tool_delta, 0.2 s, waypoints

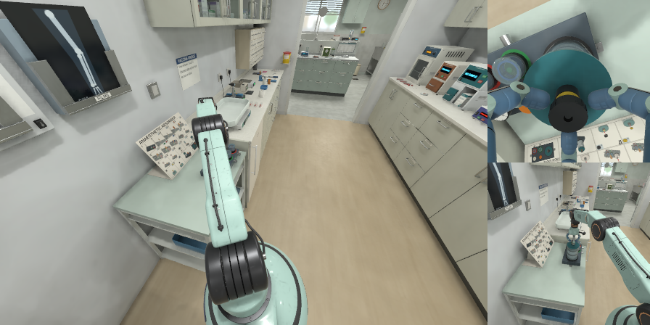R -185 567 797, 0 100 -1, -92 0 -39, 44, tips 0 -30 133, 26 15 133, -26 15 133. Base. Head -89 41. Camera 774, 0 66 75, 100 0 0

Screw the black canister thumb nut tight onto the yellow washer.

R500500502500500445501t500500499i500500499m500500499 B500500500 E500500
